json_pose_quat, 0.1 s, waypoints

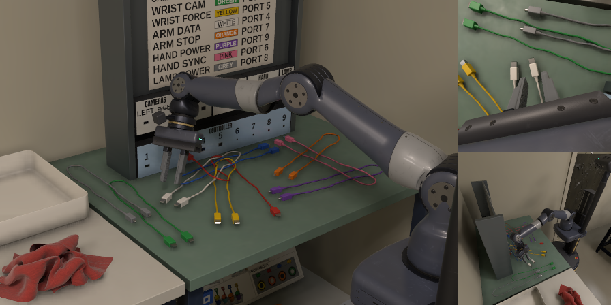R 662 259 49, -23 40 -89, 87 50 0, 27. Base. Camera -599 1120 795, 71 -58 -40, -63 -78 2
{"arm": {"position": [0.662, 0.259, 0.049], "rotation": [0.203, -0.485, -0.842, -0.118], "gripper": 0.027}, "base": [0.000, 0.000, 0.000]}

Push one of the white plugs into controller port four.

{"arm": {"position": [0.656, 0.270, 0.027], "rotation": [0.201, -0.492, -0.840, -0.116]}}
